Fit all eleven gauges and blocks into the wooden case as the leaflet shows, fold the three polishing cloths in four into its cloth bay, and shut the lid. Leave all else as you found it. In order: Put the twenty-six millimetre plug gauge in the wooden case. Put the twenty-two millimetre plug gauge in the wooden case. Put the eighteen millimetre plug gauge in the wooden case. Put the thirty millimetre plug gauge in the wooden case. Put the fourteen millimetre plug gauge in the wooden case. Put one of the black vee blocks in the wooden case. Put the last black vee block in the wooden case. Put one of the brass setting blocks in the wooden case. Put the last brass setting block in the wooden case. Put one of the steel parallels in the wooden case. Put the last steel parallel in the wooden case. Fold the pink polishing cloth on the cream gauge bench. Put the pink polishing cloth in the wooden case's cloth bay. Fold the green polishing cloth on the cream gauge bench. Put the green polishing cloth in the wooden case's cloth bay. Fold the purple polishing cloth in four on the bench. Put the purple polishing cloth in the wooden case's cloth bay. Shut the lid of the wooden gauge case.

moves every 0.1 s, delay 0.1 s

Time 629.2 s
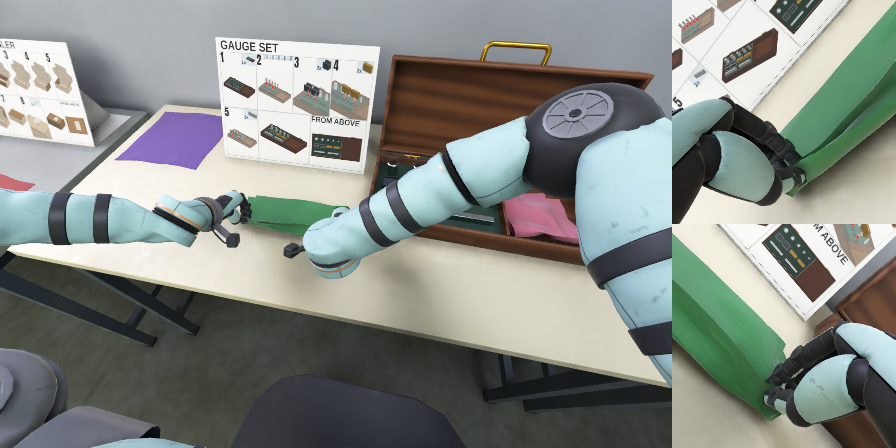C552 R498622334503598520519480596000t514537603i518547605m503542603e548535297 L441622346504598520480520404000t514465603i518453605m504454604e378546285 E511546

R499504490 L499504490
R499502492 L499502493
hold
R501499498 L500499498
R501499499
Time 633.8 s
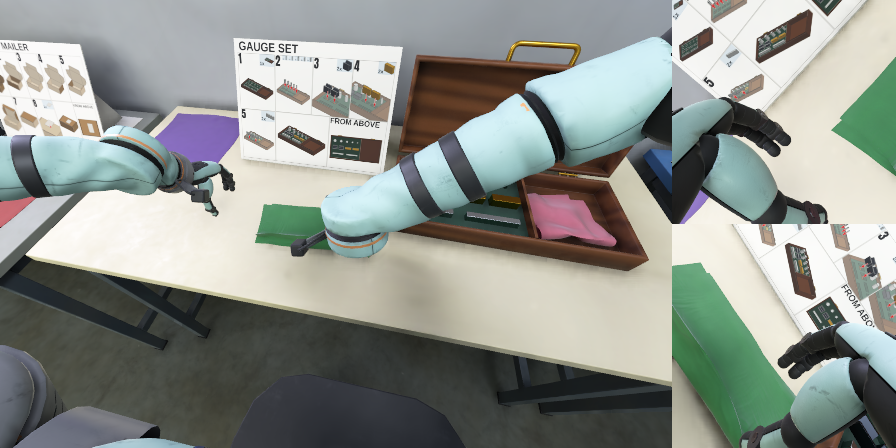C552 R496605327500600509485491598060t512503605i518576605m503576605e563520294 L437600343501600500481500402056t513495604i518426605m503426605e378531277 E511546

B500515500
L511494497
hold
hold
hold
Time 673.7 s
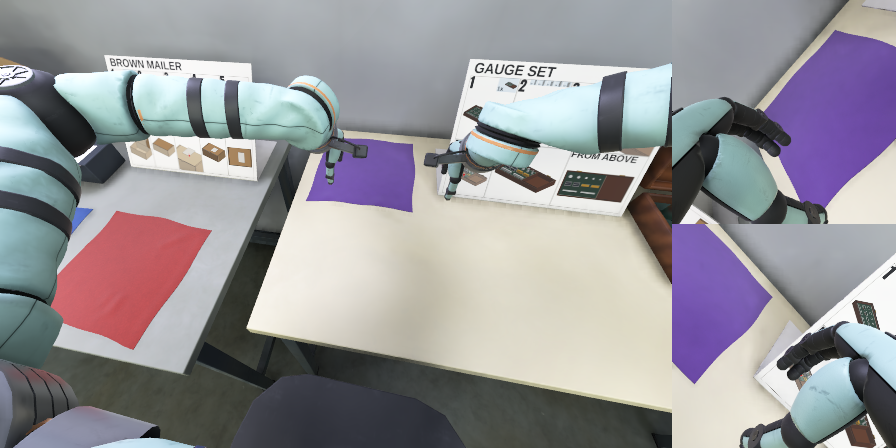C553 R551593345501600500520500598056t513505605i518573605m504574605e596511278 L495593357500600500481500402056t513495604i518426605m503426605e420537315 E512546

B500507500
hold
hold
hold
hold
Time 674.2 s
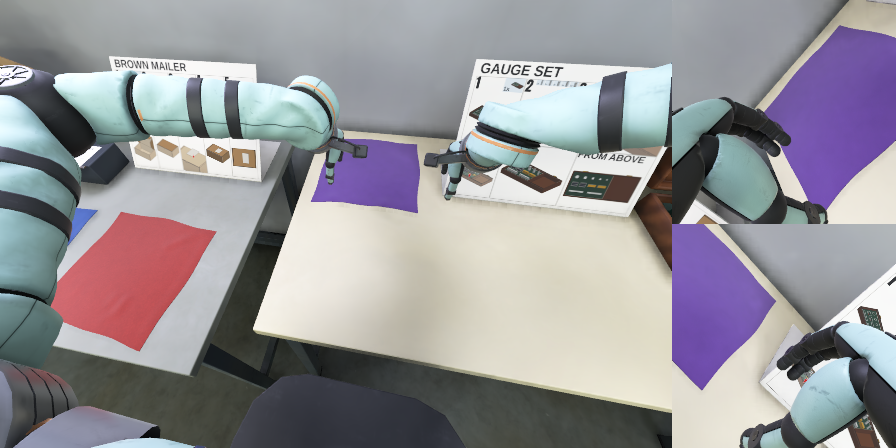C552 R550593346500600500520500598056t513505605i518573605m504574605e594511279 L495593357500600500481500402056t513495604i518426605m503426605e417537316 E511546

hold
R498501505t500502500i500497500m500497500 L498501505t500498500i500502500m500502500
R498503511t500503500m500499500 L498504510t500494500i500503500
R498506517500499500500t500512500i500492500m500496500 L497506516500499500500t500498500i500502500
R497508522t500501500i500499500m500499500 L497508521
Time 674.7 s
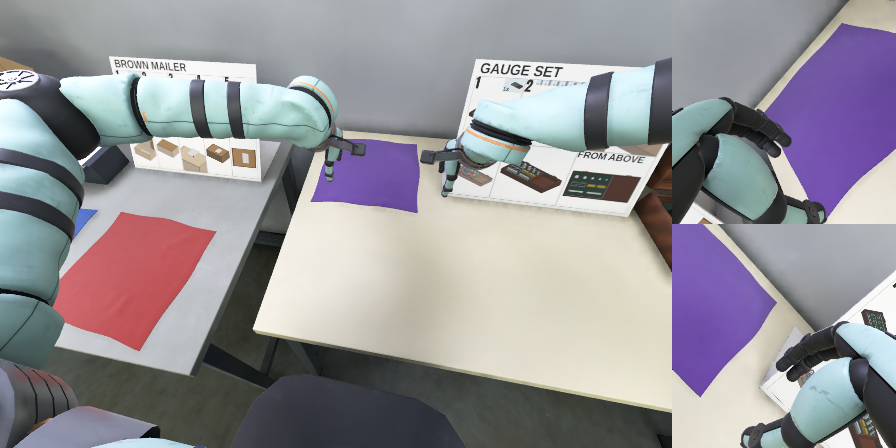C552 R550594349500600500520500598052t513507605i518571605m504572605e593512281 L494594360500600500481500402052t513492604i518428605m503428605e418538316 E511546

R497510525t500508499i500494499m500495499 L496510524
R497510527501499500500t500496500i500503500m499500500 L496511526501499500500
R496511528m500501500 L495511526
R496511528500499500500m500502500 L496511526500499500500
R497510528 L496510527
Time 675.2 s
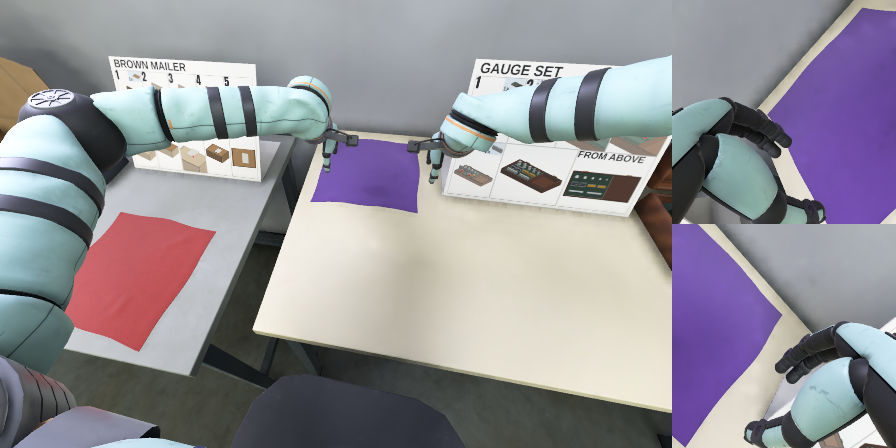C552 R548601364500600500518500598048t513509605i518570605m503570605e586521288 L492601374500600500483500402052t513493604i518429605m503428605e421544317 E511546

R497510529501499500500 L496511527501499500500
R496511529 L496511526
R497512528501499500500 L496511526501499500500
R498513526 L497513524
R500516523501499500500 L499516521
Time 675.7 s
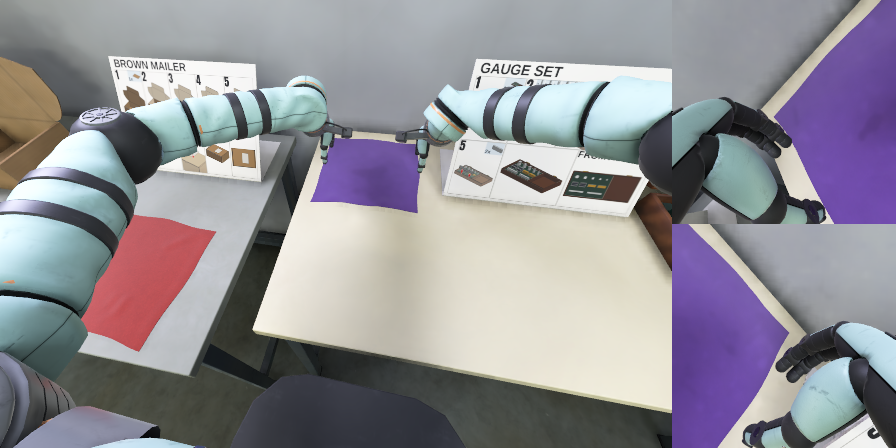C553 R546608380500600499516501599050t513508605i518571605m503571605e575534295 L489608390500600500484500401052t513493604i518429605m503428605e428550319 E511546

R502521519 L501521516
R503524513 L502524512
R503523506 L502522506
R502520501 L501518501
R500515498 L500513498
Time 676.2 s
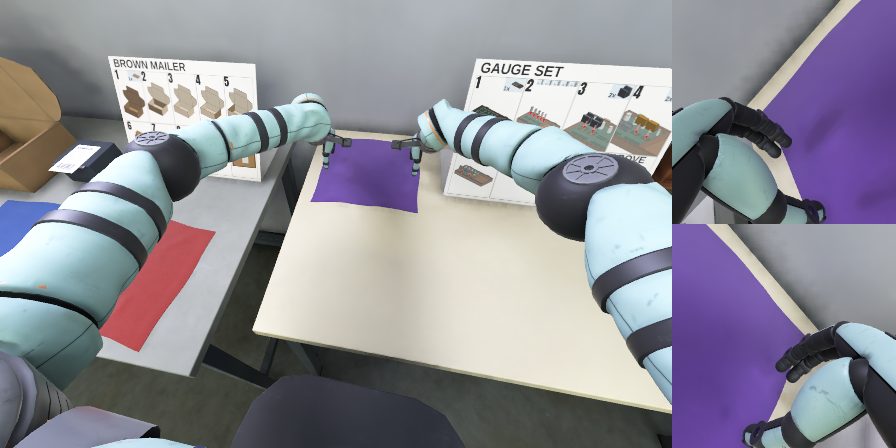C553 R547620389500600499515501599050t513508605i518571605m503571605e563552297 L490620397500600500484500401052t513493604i518429605m503428605e438559319 E511546

R500509497 L500509497
R500504496 L500505498500499500500
R500502496 L500502498
R501501497 L500501498
R501500496
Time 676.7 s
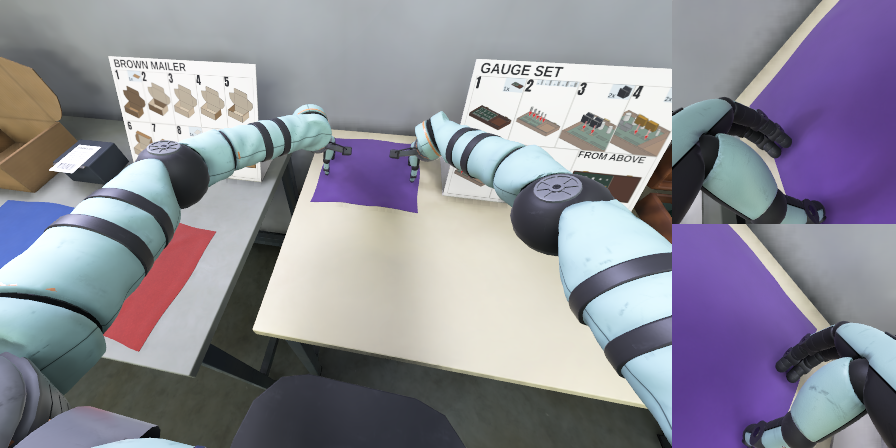C553 R547625389500600500515500599050t513508605i518571605m504571605e559559296 L490625397500600500485500401052t513493604i518429605m503428605e439562318 E511546

R500500496 L500500498
Rm500500501
hold
Rt500500499
Rt500502499i500498500m500498500 Lt500497500i500503500m500503500
Rt500505500i500496500 Lt500494500i500504500m500502500
Rt501515499i500490499m500494499 Lt501484499i500510500m500505500
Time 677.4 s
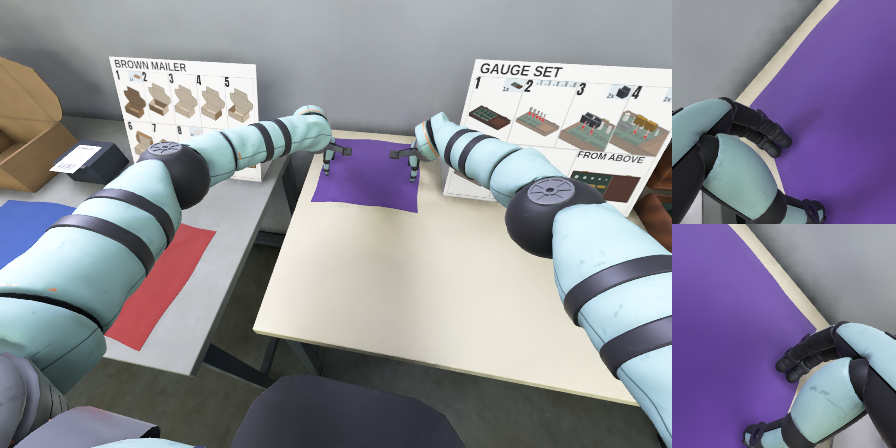C552 R547625390501600500516500599050t513508604i518570605m504570605e558560297 L490625398500600500485500401051t513493604i518429605m503428605e440562319 E511546

Rt501522497i500485498m500492499 Lt501476496i500515498m500508499
Rt502521496i500485498m500491499 Lt502475494i500517497m500510498
Rt501513497m500492499 Lt501484496m500509499
Rt500504499m500495500 L500500498t500495499i500506499
Rt499497501i500500501m500499501 L500499498t499504502i500499501m500502501
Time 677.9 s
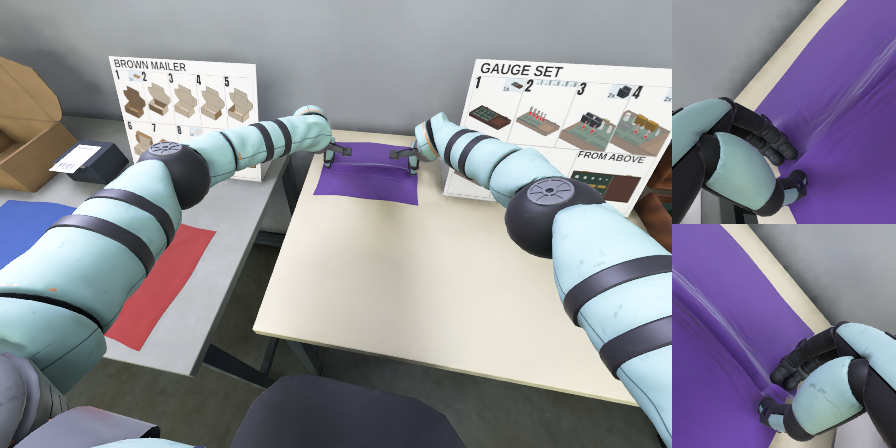C552 R547625390500600500516500599015t514530601i518555604m504560603e558560296 L490625398500600500485500401011t514467600i518446603m503439603e440562318 E511546

Rt499490503i500506502m500503502 Lt499513504i500493502m500498502
Rt499486503i500509502m500505502 Lt499517504i500490502m500495502
Ri500510501m500505501 Lt499517503i500490502
Rt500491501i500509501m500505501 Lt499516502i500492501m500495501
Rt500494500 Lt499512501i500493501m500496501
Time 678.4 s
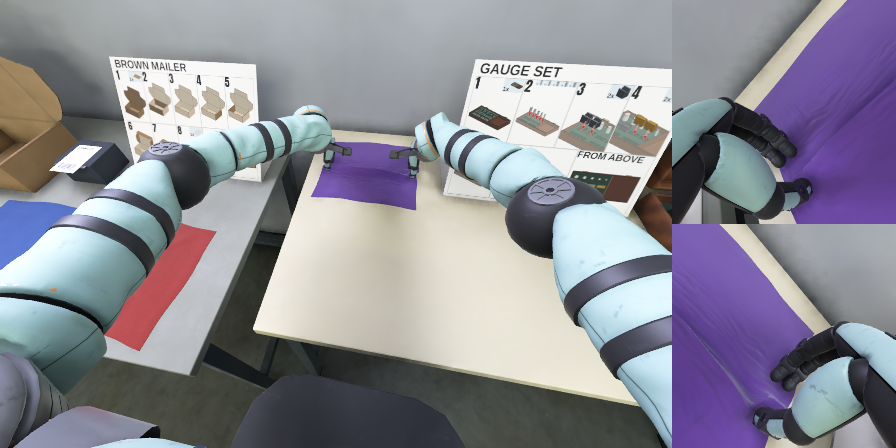C552 R547625390500600500516500599028t513519604i518560605m504561605e558560297 L490625398500600500485500401025t513478604i518441605m503439605e440562319 E511546

Rt500495500i500504500m500503500 Lt499509501m500497501
Rt500500501i500499500m500499500 Lt500500501i500500501m500501501
Rt500507500i500496500 Lt501490499i500505499m500502499
Rt501516497i500490498m500495499 Lt502479496i500511498m500505499
Rt502524494i500486497m500493499 Lt503471492i500517496m500508498
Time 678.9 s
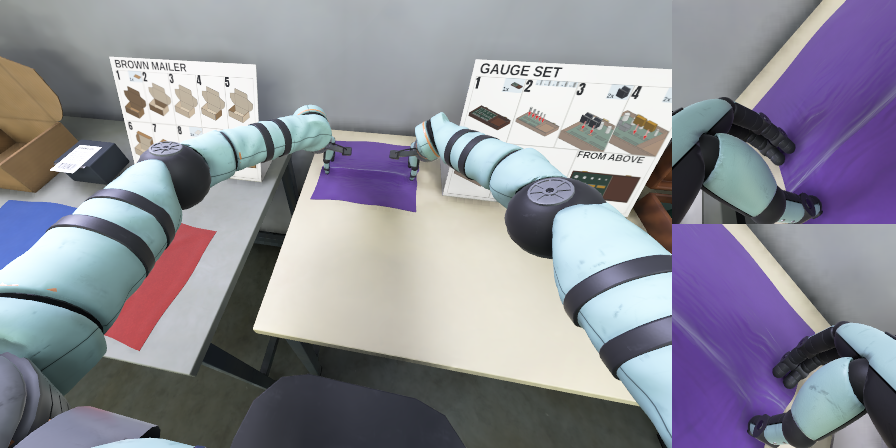C552 R547625390500600500515500599035t513515605i518563605m504563605e558560297 L490625398500600500485500401037t512487605i518436606m503437605e440562319 E511546

Ri500488497m500493499 Lt502478494i500513497
Rt501513496i500491498m500494499 Lt501485495i500510497m500506498
Rt500504500i500496500 Lt500496500i500503500m500504500
Rt499498501i500499500m500499500 Lt499503502i500499501m500502501
Rt499496502i500500501m500500501 Lt499506503i500498501
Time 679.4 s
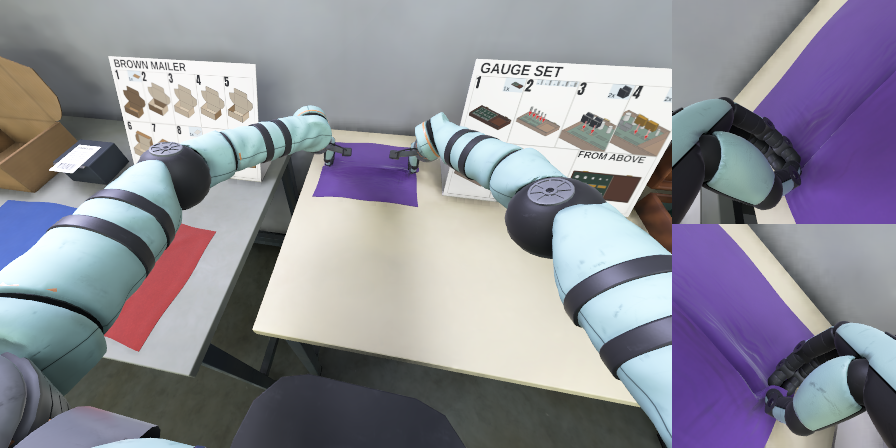C552 R547625390500600500516500599004t514536600i518550603m504555603e558560296 L490626398500600500485500401000t514460599i518452602m503447603e440562318 E511546

Rt499495502i500501500 Lt499506503i500498501m500500501
Rt499493503i500502501 Lt499508503i500496502m500499501
Rt499492502i500504501m500501501 Lt499511504m500499502
Rt500499501i500500501 Lt499512504i500497502
Rt501506499i500496499m500498500 Lt499513503i500497501
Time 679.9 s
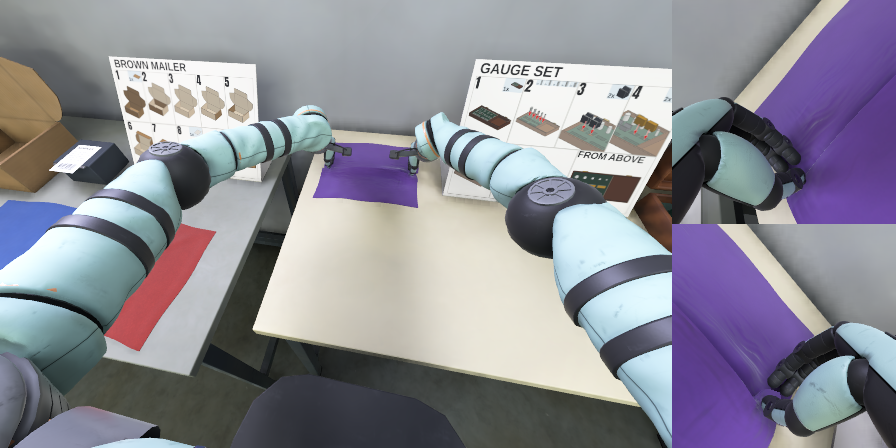C552 R547625390500600500516500599010t513531603i518552604m504554604e558560297 L490625398500600500485500401006t513466602i518449604m503447604e440562319 E511546

Rt501510497i499493498m500497499 Lt499512502i500498501m500499501
Lt499511502
Rt500503499i500498500 Lt500510502
Rt501505498i500496499m500498499 Lt501500500i500502499m500501499
Rt501508497i500494498m500496499 Lt501491498i500507498m500504499
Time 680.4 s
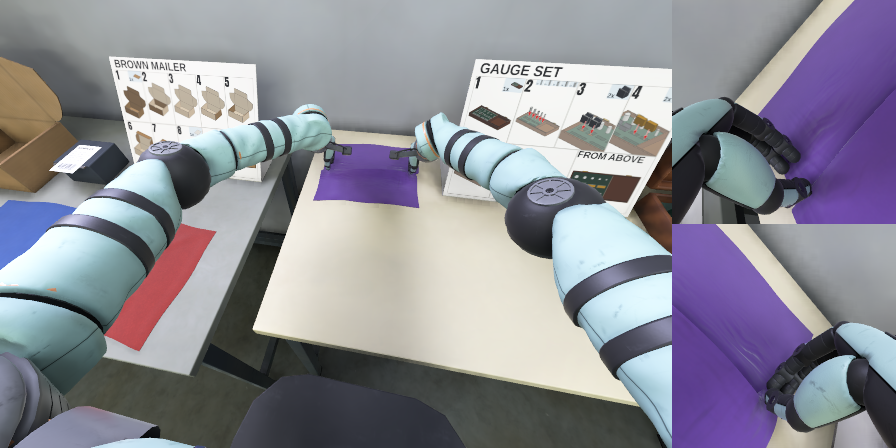C552 R547625390500600500516500599000t514537601i517547603m504552604e558560297 L490625398500600500485500401015t512475604i518446606m503447606e440562319 E511546

Lt502484495i499511497m500506498
Lt502481493i499511496m500506497
Rt501504499i500495499m500499501 Lt502487495m500504498
Rt501502500i500497499m500500501 Lt501495499i500503499
Rt501500501i500498500m500501501 Lt501499500i500502500m500500501
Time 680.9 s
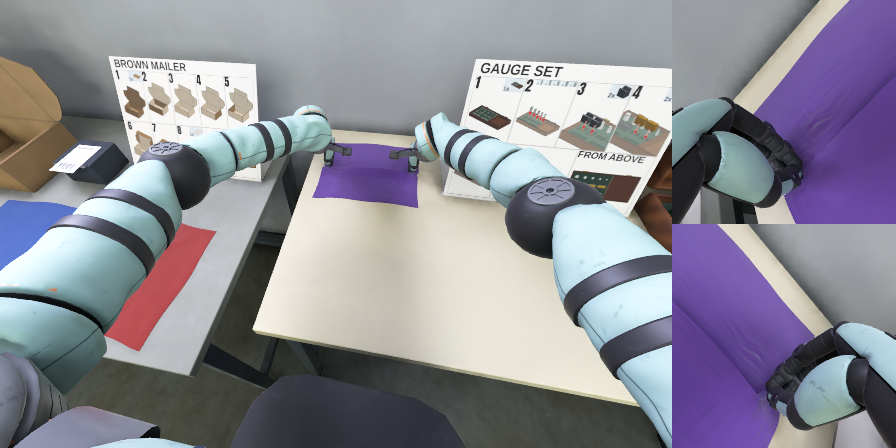C552 R547625390500600500516500599000t513540600i518546603m504549603e558560296 L490625398500600500485500401000t513462601i517455603m503453603e440562318 E511546

Rt501498501i500499500 Lt501500500i500501500
Rt501506498i499494498m500498500 Lt501491497i500508498m500503500
Rt503516492i499487494m500494498 Lt503481490i500514493m500507497
Rt504522488i499483492m500492497 Lt504479488i499516492m501508497
Rt504521488m500493497 Lt504479488i500517491
Ri499483492
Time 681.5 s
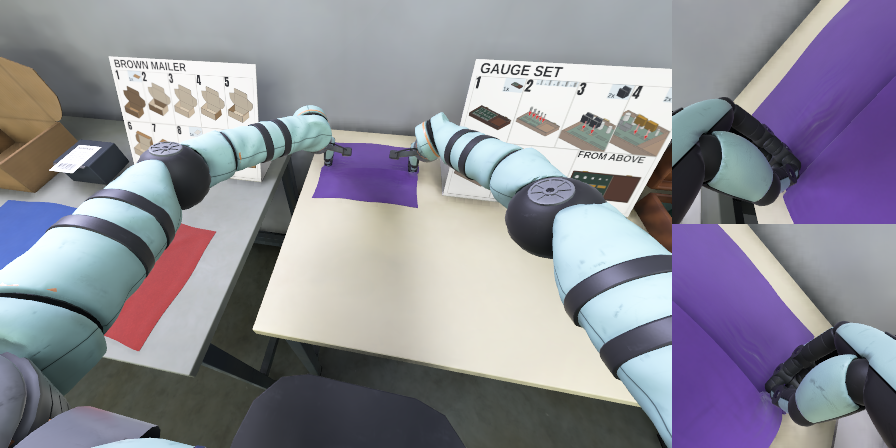C552 R547625390500600500516500599000t512543600i517546604m504546603e558560297 L490625398500600500485500401000t512459600i516455604m504456603e440562319 E511546

Ri499482491m500494497 Lm500506497
Rt501491504i501502501m500502502 Lm500507497
Rt501494505i500500502m500499503 Lt501506504i500500502m499501502
Ri500500501m501499502 Lt501505504
Rt501499502i500497501m500496501 Li500501502m499502502
Rt501501501i500494499m500494500 Lt501499502i500504500m500504501
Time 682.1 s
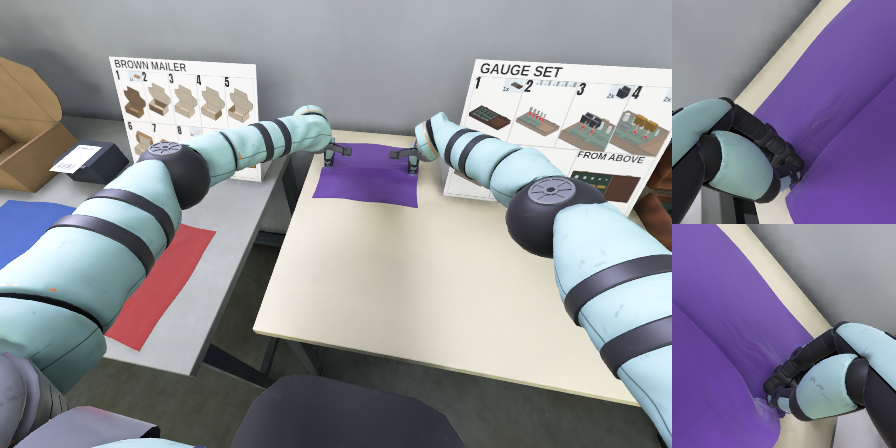C552 R547625390500600500516500599000t511540604i518546606m503545605e558560297 L490625398500600500485500401000t512462603i517456605m504457605e440562319 E511546

Rt501501500 Lt501498501i500505499m500505500
Rt501502500i499494498 Lt501496500i500506498
Rt503515495i498487495m501493497 Lt502488495i499511496m500505497
Rt504527487i497479490m501490494 Lt504474488i497519491m501510495
Rt506534480i496475486m502487492 Lt505465481i496525486m502513493
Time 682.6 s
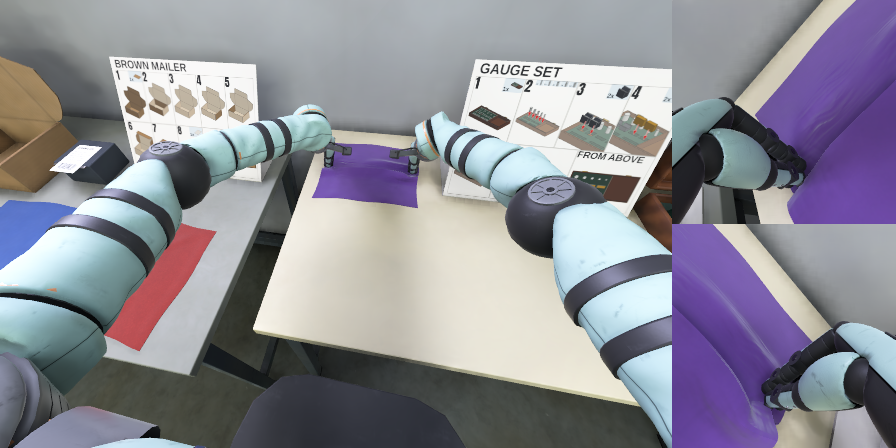C552 R547625390501600500516500599000t512539605i519543606m503541606e558560297 L490625398500600500485500401000t512463605i518457606m503460606e440562319 E511546

Rt506533480 Lm502512493
Rt506532481
Lt506470482
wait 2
Rt506526485i497481489m502492495 Lt505475485i496518489m501508495
Rt503510494i499493496m501499498 Lt503490495i498507496m500499499
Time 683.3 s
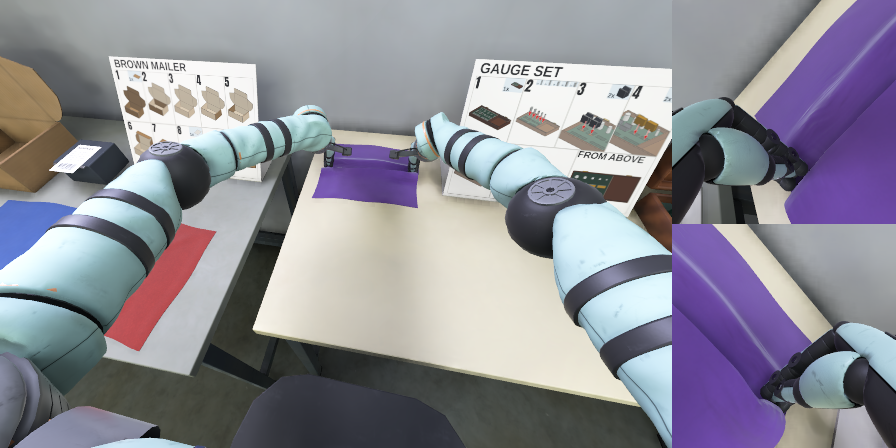C552 R547625390500600500516500599000t511543603i518540605m503538604e558560297 L490625398500600500485500401000t512456603i518461604m503463604e440562319 E511546

Rt502490501i500506500m500509501 Lt501510500i500492501m500491501
Rt501483501i500511501m500511501 Lt501516501i499491500m499488501
Rt501484502i499513501m500511501 Li500487501m500488501
Ri499512500 Lt501516503i500487501
Rt501492501i498510500m501506501 Li499487501m500492501
